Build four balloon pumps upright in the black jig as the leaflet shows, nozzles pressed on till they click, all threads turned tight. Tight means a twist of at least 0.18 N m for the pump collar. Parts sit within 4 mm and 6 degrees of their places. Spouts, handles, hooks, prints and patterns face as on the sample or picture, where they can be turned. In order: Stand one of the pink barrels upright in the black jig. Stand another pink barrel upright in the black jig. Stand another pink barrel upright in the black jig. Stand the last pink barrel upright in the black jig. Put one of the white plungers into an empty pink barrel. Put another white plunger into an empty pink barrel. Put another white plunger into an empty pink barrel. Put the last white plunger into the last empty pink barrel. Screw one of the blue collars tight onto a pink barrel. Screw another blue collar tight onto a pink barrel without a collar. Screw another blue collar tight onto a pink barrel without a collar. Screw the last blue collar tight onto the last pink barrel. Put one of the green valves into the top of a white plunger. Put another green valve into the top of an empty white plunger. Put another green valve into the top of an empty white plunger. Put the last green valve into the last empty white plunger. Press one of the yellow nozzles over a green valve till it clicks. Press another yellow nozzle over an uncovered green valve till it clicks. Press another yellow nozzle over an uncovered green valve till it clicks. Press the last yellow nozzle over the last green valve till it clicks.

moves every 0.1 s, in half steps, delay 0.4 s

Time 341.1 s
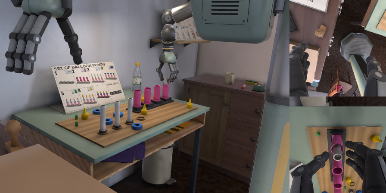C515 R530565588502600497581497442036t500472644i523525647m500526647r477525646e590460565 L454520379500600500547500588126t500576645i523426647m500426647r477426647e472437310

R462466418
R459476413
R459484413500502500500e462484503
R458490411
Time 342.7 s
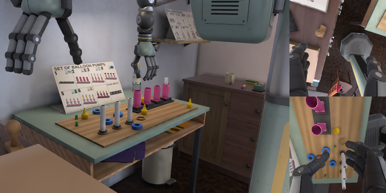C515 R498552522500600500580499440036t500472644i523525647m500526647r477525646e556453562 L454520379500600500547500588126t500576645i523426647m500426647r477426647e472437310

R481538452
R490534476
R497526490
R502512499
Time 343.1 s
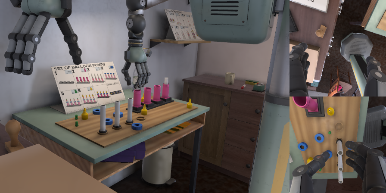C515 R489558502500600500580500440036t500472644i523525647m500526647r477525646e534457552 L454520378500600500547500588126t500576645i523426647m500426647r477426647e472437309

hold
R503498501
hold
R502500499t500501501i500498500m500497500r500499501
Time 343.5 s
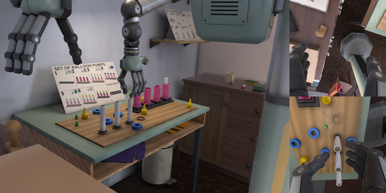C515 R487564499500600500580500440036t500472644i523525647m500526647r477525646e530461550 L454520379500600500547500588126t500576645i523426647m500426647r477426647e472437309

R501510502501500502500t500504501i500495500m500494500r500496501
R502520504t500504500r500495500
R504526503t500505500i500495500m500494500r500494500
R503530501t500506500i500495500m500494500r500494500
R502524499i500495500m500494500r500494500
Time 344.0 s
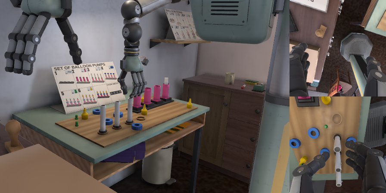C515 R487564499500600500580500440035t500473645i523525647m500525647r477525647e530462550 L454520378500600500547500588126t500576645i523426647m500426647r477426647e472437309

R503514501t500505500i500495500m500494500r500494500
R503506501t500505500i500495500m500494500r500494500
Rt500501500i500495500m500499500r500494500
Ri500495500
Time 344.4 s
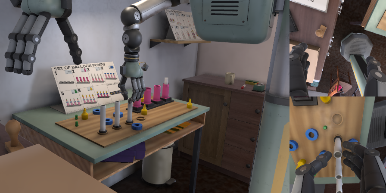C515 R487571499499600500580500440020t500479645i523518647m500517647r477518647e530466549 L454520379500600500547500588126t500576645i523426647m500426647r477426647e472437309

Rt500504499i500500499m500496499r500499499
Rt500507498i500499499m500494498r500499499
Rt500510496i500499498m500493497r500498498
Rt500509497
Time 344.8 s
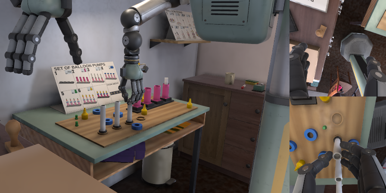C515 R487571499499600500580501440017t500481645i523512647m500516647r477511647e530466549 L454520378500600500547500588126t500576645i523426647m500426647r477426647e472437309

Ri500498499m500491497r500498499
R501500502
hold
R504490503
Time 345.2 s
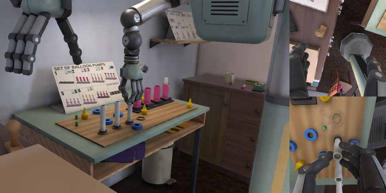C515 R487572499499600500580501440015t500483645i523511645m500516647r477510646e530466549 L454520378500600500547500588126t500576645i523426647m500426647r477426647e472437309

R504474503e501478502
R505450511500502500500
R512430523500506500500
R520424539498508501500
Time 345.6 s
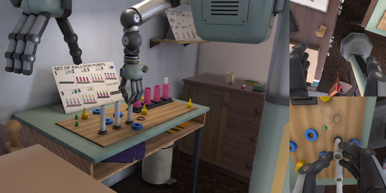C515 R487571499500600500580500440015t500484644i523510645m500516647r477508645e530466549 L454520378500600500547500588126t500576645i523426647m500426647r477426647e472437309

R526428556498508501500e560454531
R531438572499510498500e566442530
R535446579499514498500e571450525
R535454581499514498500
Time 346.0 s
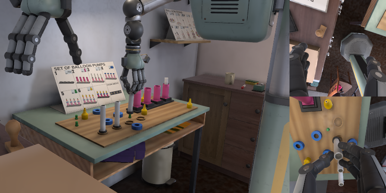C515 R489560503499600500578501437015t500484644i523510645m500517648r477508645e533460552 L454520378500600500547500588126t500576645i523426647m500426647r477426647e472437309

R536464582499514498500
R536468587499514498500e577490520
R539474588499514498500e571478512
R539478588500516500500e566482507
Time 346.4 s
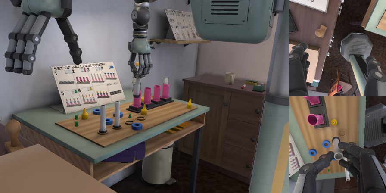C515 R495547519499600499572500431015t500484644i523510645m500517648r477508645e548448559 L454520379500600500547500588126t500576645i523426647m500426647r477426647e472437309

R537478589500516500500
R539482588499514498500
R540486590499514498500t500505498m500488496
R539494588501516497500
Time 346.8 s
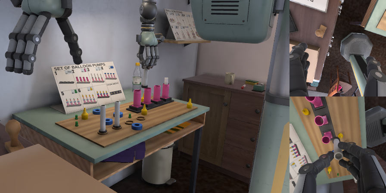C515 R504540541500600498563499422015t500484644i523510645m500517648r477508645e570444564 L454520379500600500547500588126t500576645i523426647m500426647r477426647e472437309

R536502587502516499500
R533514575502512499500
R526526556500508500500e509506500
R516530537500506500500
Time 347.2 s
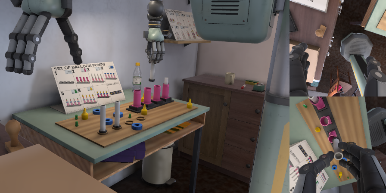C515 R511537558501600497555497416015t500484644i523510645m500517648r477508645e580446565 L454520379500600500547500588126t500576645i523426647m500426647r477426647e472437309

R507524514
R504516503502502499500
hold
hold
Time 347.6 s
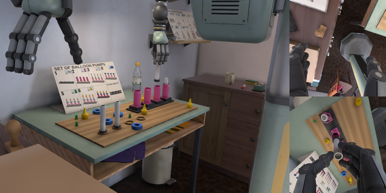C515 R518542573501600496547496412015t500484644i523510645m500516647r477508645e586449565 L454520379500600500547500588126t500576645i523426647m500426647r477426647e472437309

hold
R503502496498500501500
R503506496496500500500
R503512496
